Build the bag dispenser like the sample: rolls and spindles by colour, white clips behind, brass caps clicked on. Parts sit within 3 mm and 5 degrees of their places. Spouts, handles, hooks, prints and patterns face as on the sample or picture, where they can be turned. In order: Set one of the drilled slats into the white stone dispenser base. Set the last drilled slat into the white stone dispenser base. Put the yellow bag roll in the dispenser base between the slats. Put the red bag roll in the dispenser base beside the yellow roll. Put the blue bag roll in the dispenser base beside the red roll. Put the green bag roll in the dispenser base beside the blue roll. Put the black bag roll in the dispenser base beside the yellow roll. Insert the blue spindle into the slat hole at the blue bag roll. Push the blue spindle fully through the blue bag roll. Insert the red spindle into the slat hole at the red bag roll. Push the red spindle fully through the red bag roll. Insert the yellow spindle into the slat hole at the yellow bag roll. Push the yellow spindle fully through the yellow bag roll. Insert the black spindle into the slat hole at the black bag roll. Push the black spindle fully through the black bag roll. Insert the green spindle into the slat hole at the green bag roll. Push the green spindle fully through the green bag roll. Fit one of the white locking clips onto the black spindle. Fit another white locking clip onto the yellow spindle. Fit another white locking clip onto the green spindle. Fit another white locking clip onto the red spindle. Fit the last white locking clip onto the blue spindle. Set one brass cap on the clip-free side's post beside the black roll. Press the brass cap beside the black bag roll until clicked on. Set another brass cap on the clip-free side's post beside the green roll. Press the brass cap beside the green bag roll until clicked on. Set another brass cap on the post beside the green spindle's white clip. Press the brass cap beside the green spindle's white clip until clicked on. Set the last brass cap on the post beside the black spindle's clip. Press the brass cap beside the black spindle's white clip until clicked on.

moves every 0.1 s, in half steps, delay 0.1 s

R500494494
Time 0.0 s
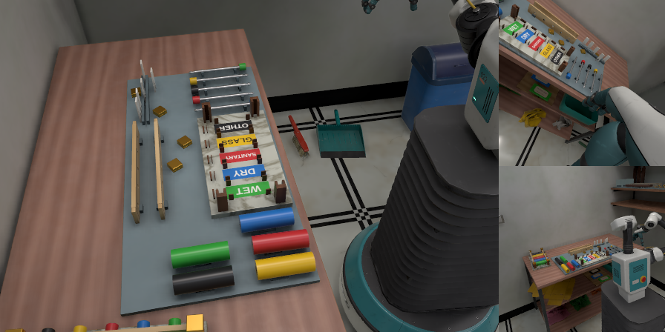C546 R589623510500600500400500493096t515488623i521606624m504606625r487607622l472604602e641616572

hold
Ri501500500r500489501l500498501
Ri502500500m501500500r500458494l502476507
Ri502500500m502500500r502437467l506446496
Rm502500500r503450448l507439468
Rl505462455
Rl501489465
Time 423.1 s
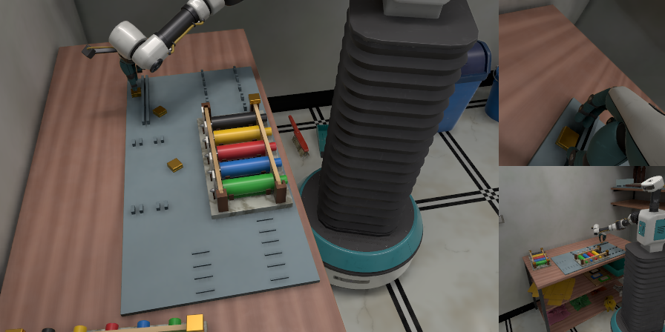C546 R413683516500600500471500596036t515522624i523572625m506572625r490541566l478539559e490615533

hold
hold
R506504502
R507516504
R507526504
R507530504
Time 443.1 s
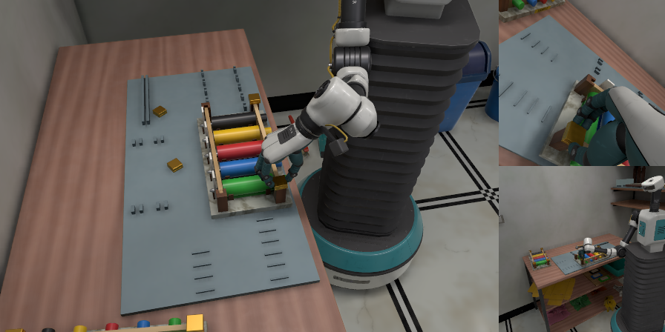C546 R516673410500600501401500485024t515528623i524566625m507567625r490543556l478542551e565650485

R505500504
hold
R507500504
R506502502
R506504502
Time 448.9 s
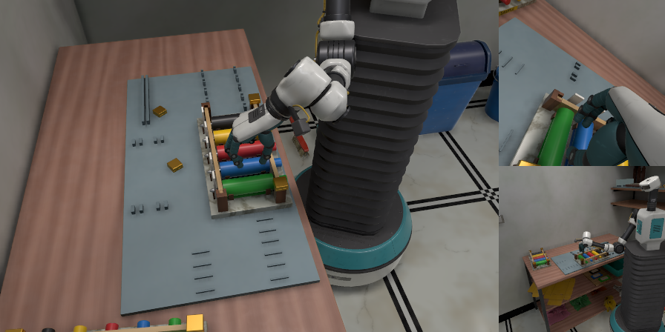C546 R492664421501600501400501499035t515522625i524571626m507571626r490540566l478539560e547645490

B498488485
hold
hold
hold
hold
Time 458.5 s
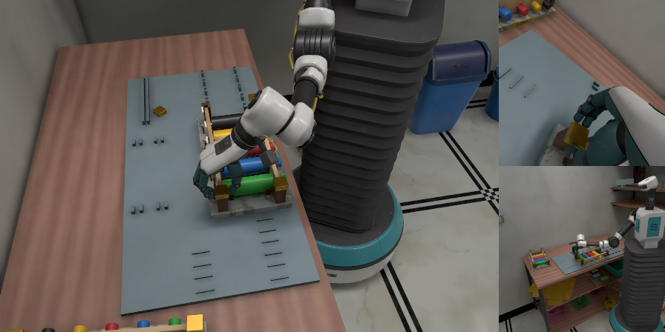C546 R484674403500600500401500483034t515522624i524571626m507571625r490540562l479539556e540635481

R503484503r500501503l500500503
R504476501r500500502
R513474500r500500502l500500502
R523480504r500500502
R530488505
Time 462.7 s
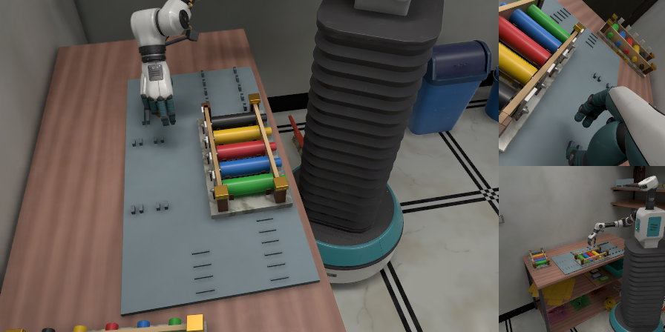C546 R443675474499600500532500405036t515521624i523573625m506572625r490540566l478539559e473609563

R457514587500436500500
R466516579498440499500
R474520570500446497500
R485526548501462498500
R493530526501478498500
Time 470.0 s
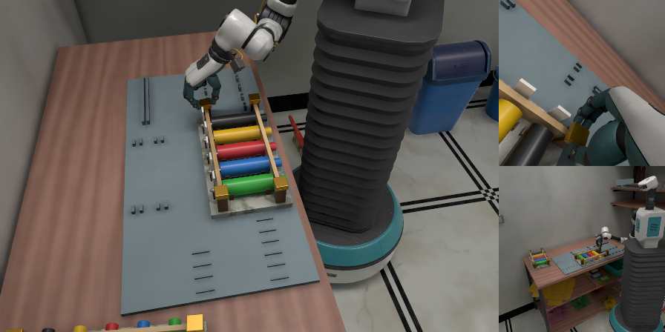C546 R470674479502600504402503481024t515527624i524566625m507566625r490543556l478542551e519655552

hold
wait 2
Rt500513497i499494499m499493498
R503498500t500501500i500500501m500500501
R503496500t500498500i500502500m500502500
R503494500t500496500i500504500m500504500
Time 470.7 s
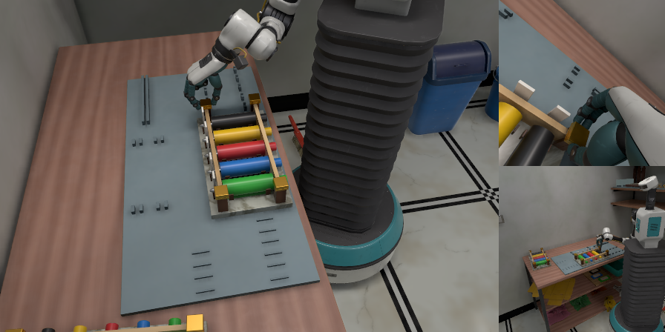C546 R470674479500600501402501481028t515526624i524568626m507568626r490543556l478542551e520655554

R503486497i500503499m500503499
R504476498
R513474500m500502500r500499502l500499501
R523480504m500501500r500498506l501498505
R529490506r500498504l500498504
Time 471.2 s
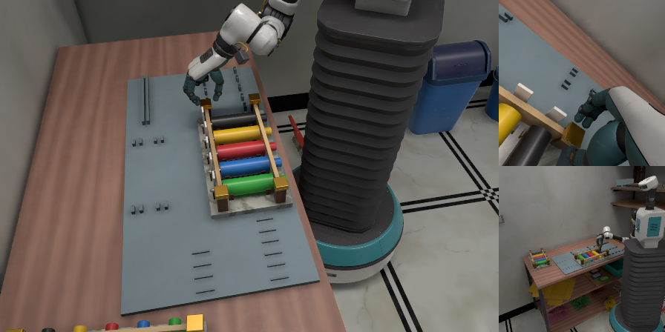C546 R473670480500600501402500481034t515523624i524571625m507571626r490542560l478540554e521655552

R529500506r500498506l500500504
R521508503r500499505l500499504
R513514500l501499504
R506516500r500500502
R506522500r500500501
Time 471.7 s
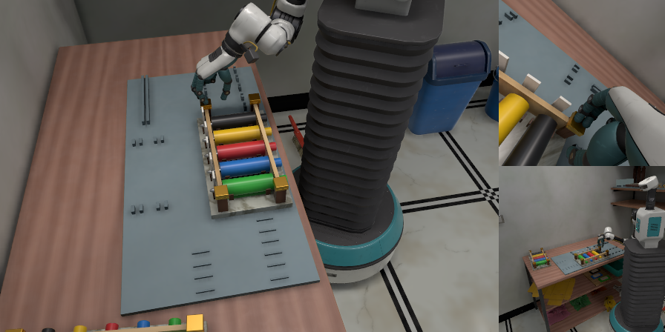C546 R476671481499600500402499481034t515522624i524571625m506571625r490540565l479539559e528657552

R506528500i500500501
R506534500
R507536501502498494500
R507540501
Ri501501502m500501502
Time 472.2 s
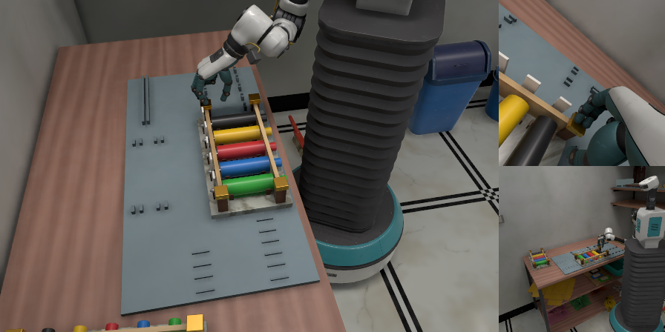C546 R476671481496600498402496480033t515522624i523570625m506570624r490540566l479539559e529657554

Ri501502502
hold
R507540501506500490500m500502502
Ri501503502
Ri501504502m500503502
R507532501
R506520500i502505502m500504503
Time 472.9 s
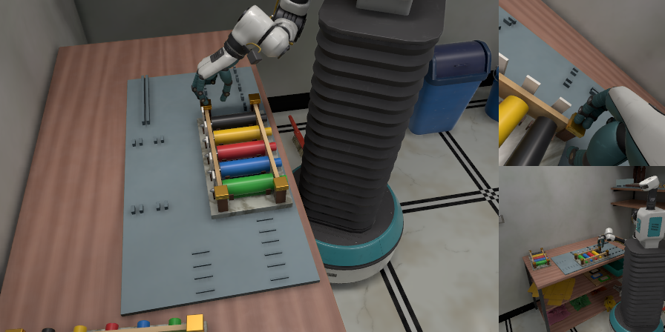C546 R476671481495600498402495481033t515522624i523570625m506570625r490540566l479539559e529657554

R503506500
R503494500
R503478500i501504500m500503501
R503458500
R494438498t500490500i499509499m500509499
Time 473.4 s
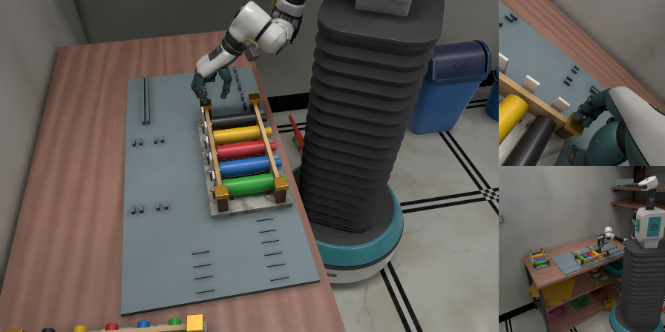C546 R476666481500600501402500480037t515522624i525574626m506574627r490540566l479539559e525657552

R480422496t500478500i499519499m500520498
R460420495t500470499i499529498m500529498
R444428494t500475498i500523498m500524499
R441444495
R451458495
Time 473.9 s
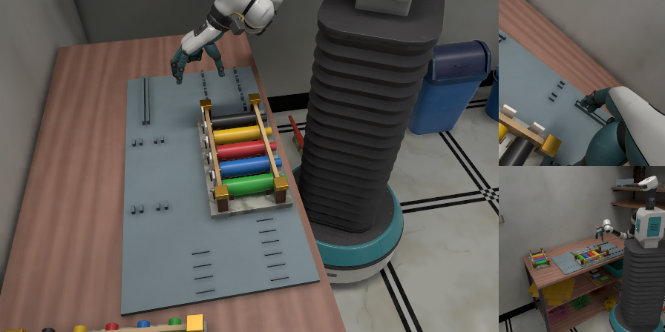C546 R464649480500600501402500480096t515489623i524606624m506606625r490540566l479539559e498644553

R471472497
hold
hold
R504498495
hold
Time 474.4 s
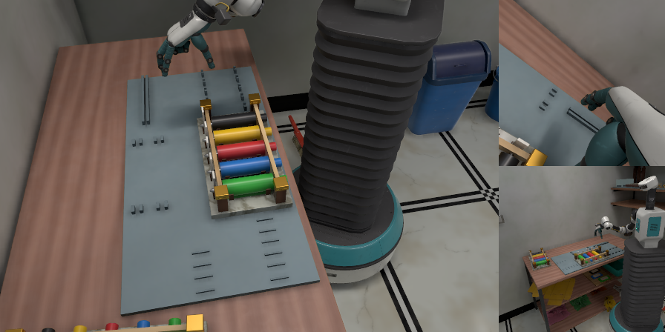C546 R461647480500600501402500480096t515488623i524606624m506606625r490540566l479539559e489636556

hold
R503498497
hold
hold
hold
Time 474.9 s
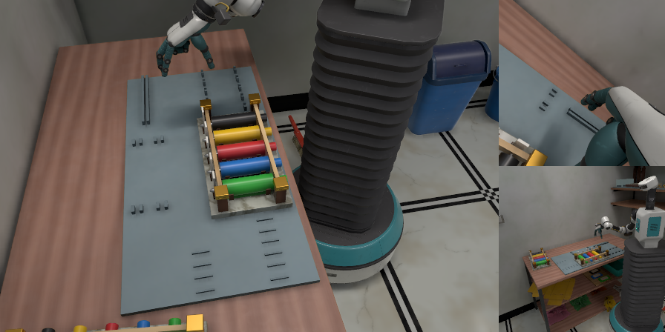C546 R461647480500600501402500480096t515488623i524606624m506606625r490540566l479539559e489635556

hold
hold
hold
hold
hold
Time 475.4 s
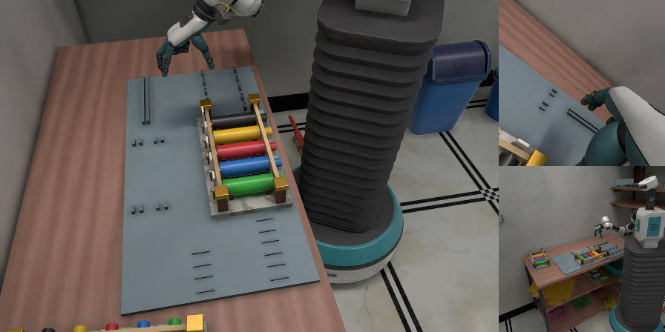C546 R461647480500600501402500480096t515488623i524606624m506606625r490540566l479539559e489635556

hold
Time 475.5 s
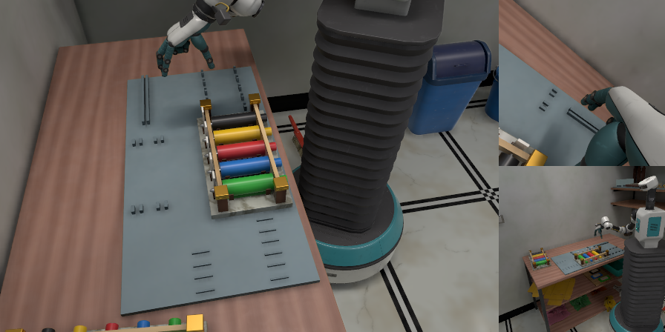C546 R461647480500600501402500480096t515488623i524606624m506606625r490540566l479539559e489635556

hold
hold
hold
hold
hold
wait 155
done
